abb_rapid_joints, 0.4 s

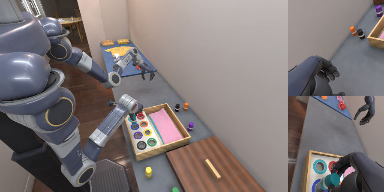R joints -46 2 14 106 15 -74 -25, 360 34 145, 0 -1 -100, 55 84 -1, 22, tips 15 29 124, 24 66 125, 6 65 125, -10 42 56, -22 42 51. L joints 3 45 45 65 4 -85 -68, 587 353 177, 0 0 -100, -90 44 0, 36, tips 15 -22 124, 21 -72 125, 4 -72 125, -13 -72 122, -27 -74 109. Torso joints 723. Base. Camera 212 -505 750, 29 72 -63, 93 -38 -1
T_ROB_R: MoveAbsJ [-45.7,1.6,14.0,106.3,14.7,-74.2,-25.0], vmax, fine, tool0;
T_ROB_R: g_MoveTo 22.0;
T_ROB_R: Set_thumb [14.9,28.6,124.3];
T_ROB_R: Set_index [23.9,66.1,125.0];
T_ROB_R: Set_middle [6.0,64.9,124.9];
T_ROB_R: Set_ring [-10.1,42.4,56.0];
T_ROB_R: Set_little [-22.0,41.9,50.8];
T_ROB_L: MoveAbsJ [3.1,45.2,44.6,65.0,3.9,-85.2,-67.6], vmax, fine, tool0;
T_ROB_L: g_MoveTo 35.6;
T_ROB_L: Set_thumb [14.9,-21.6,124.4];
T_ROB_L: Set_index [21.0,-72.3,125.5];
T_ROB_L: Set_middle [4.1,-72.2,125.4];
T_ROB_L: Set_ring [-12.8,-72.4,121.9];
T_ROB_L: Set_little [-27.2,-74.3,109.4];
Set_torso [722.5];
Set_base [0.0,0.0,0.0];

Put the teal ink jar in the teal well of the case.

T_ROB_R: MoveAbsJ [-48.3,7.3,10.7,96.9,13.2,-69.7,-24.2], vmax, fine, tool0;
T_ROB_R: g_MoveTo 7.1;
T_ROB_R: Set_thumb [15.9,40.6,121.1];
T_ROB_R: Set_index [23.1,60.1,123.8];
T_ROB_R: Set_middle [5.6,60.2,123.1];
T_ROB_R: Set_ring [-10.2,42.6,55.9];
T_ROB_R: Set_little [-21.3,41.1,51.3];
T_ROB_L: MoveAbsJ [3.1,45.1,44.6,65.1,4.0,-85.3,-67.6], vmax, fine, tool0;
T_ROB_L: g_MoveTo 35.9;
T_ROB_L: Set_thumb [15.1,-21.6,124.4];
T_ROB_L: Set_index [21.0,-72.4,125.4];
T_ROB_L: Set_middle [4.2,-72.0,125.3];
T_ROB_L: Set_ring [-12.7,-72.3,121.9];
T_ROB_L: Set_little [-27.3,-74.3,109.4];
Set_base [0.0,0.2,0.0];
